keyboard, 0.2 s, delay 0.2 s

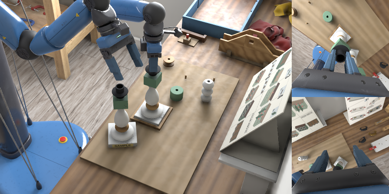R -48 812 940, 39 85 -36, -68 0 -74, 74. L 31 988 1168, 0 100 0, 7 0 -100, 29. Base. Camera 1267, 0 70 71, 100 -1 0

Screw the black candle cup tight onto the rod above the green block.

L> z12
